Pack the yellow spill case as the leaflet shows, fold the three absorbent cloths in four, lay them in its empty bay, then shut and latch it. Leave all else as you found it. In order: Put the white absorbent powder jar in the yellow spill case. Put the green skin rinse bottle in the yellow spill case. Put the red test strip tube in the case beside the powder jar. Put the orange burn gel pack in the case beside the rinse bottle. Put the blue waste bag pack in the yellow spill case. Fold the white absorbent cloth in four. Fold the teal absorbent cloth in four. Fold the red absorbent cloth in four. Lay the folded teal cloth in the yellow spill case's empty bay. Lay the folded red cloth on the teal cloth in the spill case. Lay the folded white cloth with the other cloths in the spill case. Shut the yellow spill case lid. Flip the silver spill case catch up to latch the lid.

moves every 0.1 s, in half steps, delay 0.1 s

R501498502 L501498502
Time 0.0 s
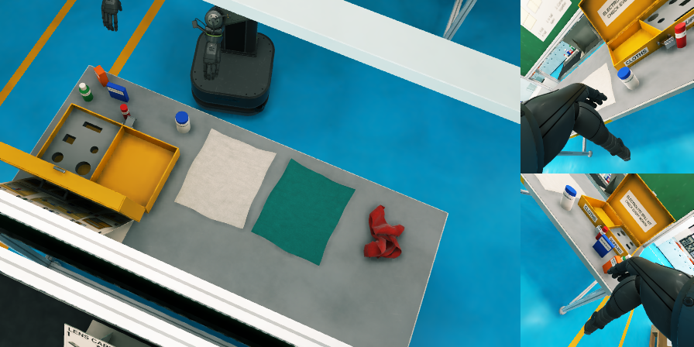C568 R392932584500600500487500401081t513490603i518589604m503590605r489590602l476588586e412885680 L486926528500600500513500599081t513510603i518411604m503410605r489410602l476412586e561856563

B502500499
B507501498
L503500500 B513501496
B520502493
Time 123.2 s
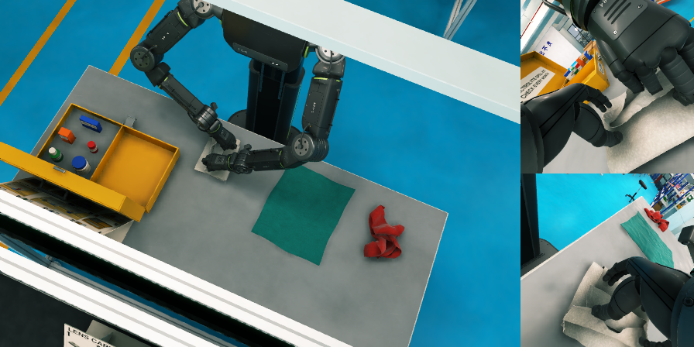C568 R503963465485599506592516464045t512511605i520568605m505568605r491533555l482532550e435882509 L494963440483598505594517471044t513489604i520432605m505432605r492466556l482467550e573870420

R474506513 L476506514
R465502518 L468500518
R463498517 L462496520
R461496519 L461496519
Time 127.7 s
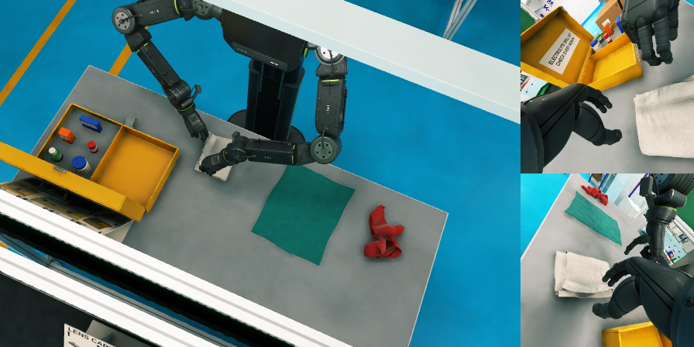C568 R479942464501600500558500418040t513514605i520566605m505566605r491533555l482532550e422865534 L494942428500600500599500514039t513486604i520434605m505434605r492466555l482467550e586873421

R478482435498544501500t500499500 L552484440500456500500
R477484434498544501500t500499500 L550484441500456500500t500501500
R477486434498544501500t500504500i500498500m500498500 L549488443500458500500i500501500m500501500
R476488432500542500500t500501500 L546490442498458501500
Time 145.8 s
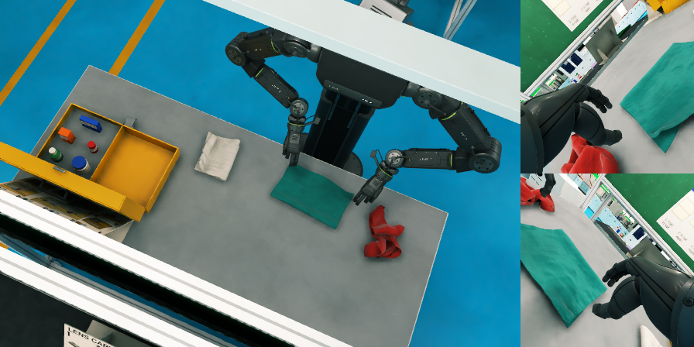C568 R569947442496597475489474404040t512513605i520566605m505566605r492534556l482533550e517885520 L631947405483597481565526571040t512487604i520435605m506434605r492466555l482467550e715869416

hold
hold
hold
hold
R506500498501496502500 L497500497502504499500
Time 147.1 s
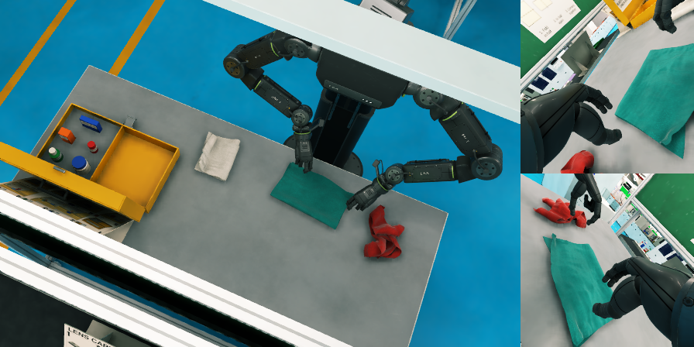C568 R581946436502599484518484403038t512514605i520565605m505565605r492534556l482533550e516888510 L624947398486599491585516550036t513484604i520436605m505436605r492466555l482467550e712865409

R560498467510458500500i501500500 L470496475505540493500r500500501
R559498465508456501500i500499500 L468498477505542493500
R559498465507456502500t500501500 L470498478505542493500
R559498465507456502500 L470498478502542493500
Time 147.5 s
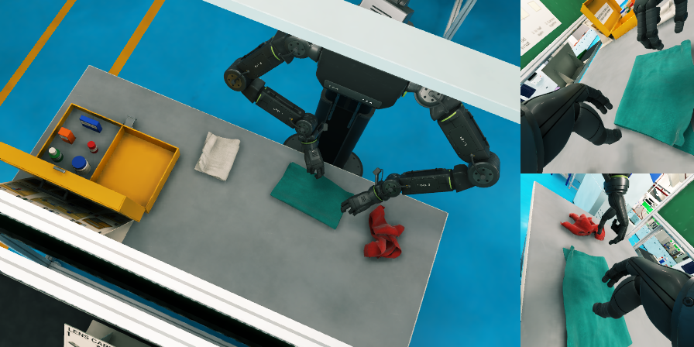C568 R590946431504599490540489409037t513515605i520564605m505564605r492534556l482533550e516890498 L620946394489599497594512531036t513485604i520437605m505436606r492466556l482467550e707862401

R558500463505458503500 L470498478501542494500m500501500
R555502463505458503500i500499500m500499500 L471500480499542493500
R554504462505458503500t500501500e514490396 L471502483499542493500t500499500
R554508462505456503500 L471506483499542493500
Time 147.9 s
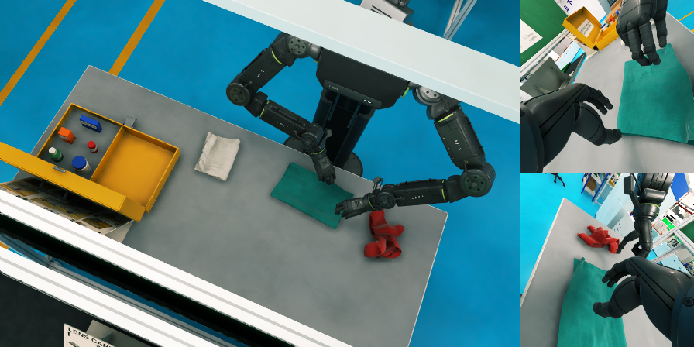C568 R600947425504600494560493420036t513515605i520564605m505564605r492534556l482533550e518891484 L615947391492600500599509508036t513485604i520437605m505437606r492466556l482467550e698856391

R551512461504456502500 L471510483499542493500m500501500
R551518459503456503500 L469516484498542494500
R552522456503458503500 L470520485498542494500
R555534453504458505500 L470530488498542494500
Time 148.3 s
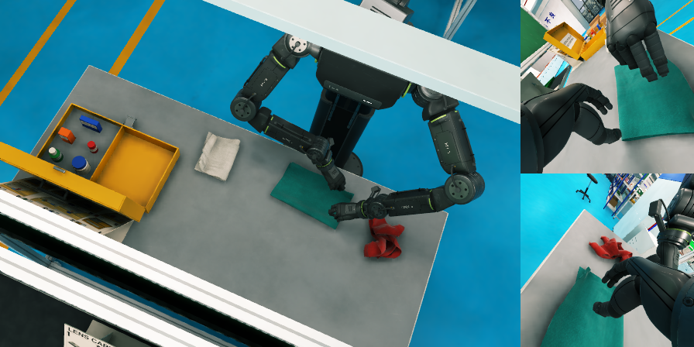C568 R608949418503600497577496437035t513516605i520563605m505563605r492534556l482533550e522889468 L610949389495600501599505486035t513484604i520437605m505438606r492466556l482467550e684849381

R555548450504462505500 L473542489499540493500i500501500
R549570458503472503500 L478568492499530496500
R537586470 L486588496500520497500
R527578491 L494584502
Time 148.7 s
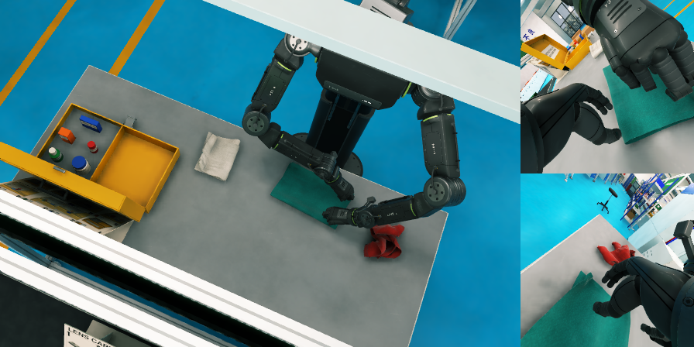C568 R616958411501600499588499453035t513516605i520563605m505563605r492534556l482533550e531886452 L606957386498600501594503466034t513484604i520437605m505438606r492466556l482467550e668849377

R518560509 L498566507
R515538521 L499544508
R510526525 L502530509
R509516524 L502520506
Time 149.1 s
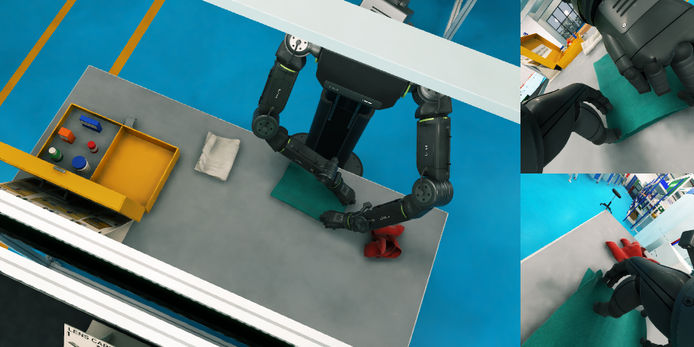C568 R619967411501600499589499454035t513516605i520563605m505563605r492534556l482533550e538889451 L606967387498600502593502463034t513484604i520438605m505438606r492466556l482467550e663859380

R505512516 L501514504
R503510510 L500510503
R502510506 L500508503
L500506503
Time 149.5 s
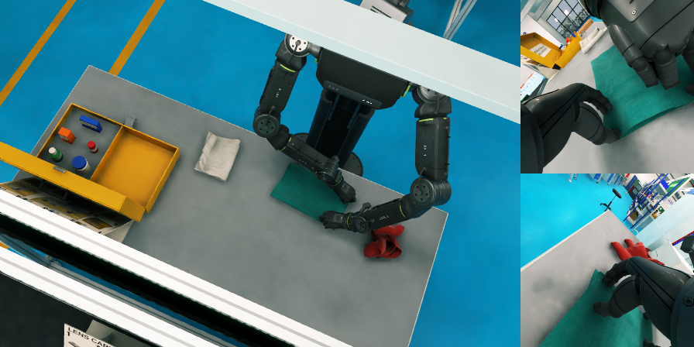C568 R620969414501600499589499454034t512516605i520563605m505563605r492534556l482533550e540891454 L606969387498600501593502464034t513484604i520438605m505438605r492466556l482467550e662861381

hold
R500506503 Lm500499500
L500506503500500500500
hold
Rt501501500i501500500
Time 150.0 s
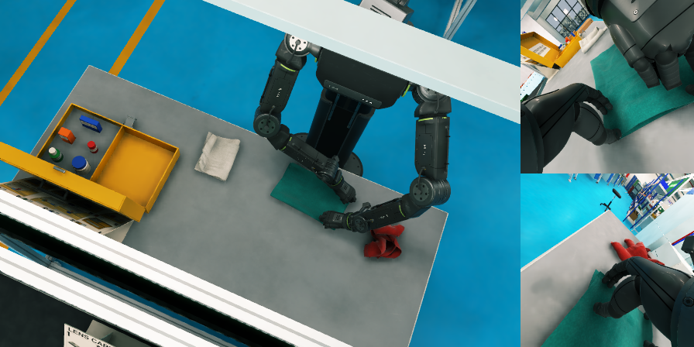C568 R620969414501600499589498454035t512515605i520563605m505563605r492534556l482533550e540891454 L606969387499600501593502464034t513485604i520438605m505438605r492466556l482467550e662861381

Rt501503500i501498500m500498500 Lt500497500i500502500m500502500
Rt501504500i500499500
Rt501513498i499495499m500495499r500500498l500500499 Lt501488498i500505499m500505498r500500498l500499499
Rt502521495i499491498m500491497l500500498 Lt502480495i499509498m500509497l500500498
Rt502521494i499490498m500491497r500500497 Lt502479495i499509498m500509497r500500497l501500498
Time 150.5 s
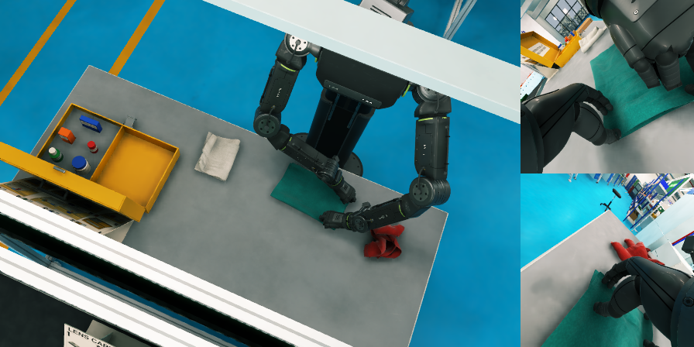C568 R620969414501600499589498454031t512518604i520561605m505561605r492534555l482533550e540891454 L606969387499600501593501464031t513483604i520440605m505440605r492466556l482467550e662861381

Rt502515495i500491499m500492498l501500498 Lt501485496i499508498m500507498l501500498
Rt501508497i500494499m500495499r500500498l501500498 Lt500491498i500506499m500505499r500500498l501500498
Rt501505499i500495500m500496500r500500498 L501500502t500494499i500505500m500505500r500500498l500500498
Rt501506499i500494499m500496500r500500498l500500498 Lt500494498i500505499m500505499r500500498l500500498
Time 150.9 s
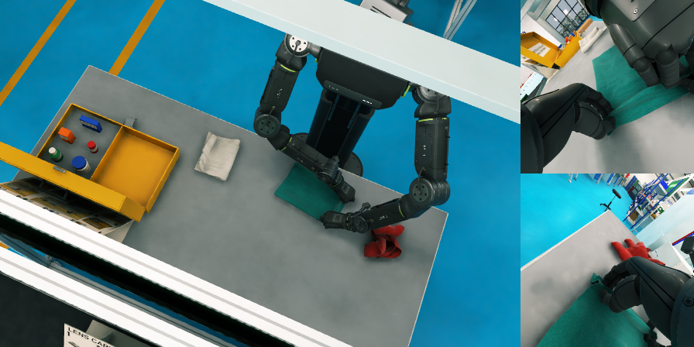C568 R621970414502600499589498454003t514536600i519552603m505551602r492534552l483533547e540891454 L606970387498600501593502463003t514464600i519449603m505449602r492466553l483467547e662862382

Rm500496500r500500498l500500498 Lt500493498i499506499m499506499r500500498l500500498
Rt501508497i499493498m499495498r500500498 Lt500492497i499507498m499506498r500500498
Rt501509497i499492498m499494498r500500498l500500498 Lr500500498l500499498
Rr500501498 Lt500491497i499508498m500507498r500500498
Ri499492498l500501499 Lr500499498
Rt502510496i499492498m500494498 Ll500499499
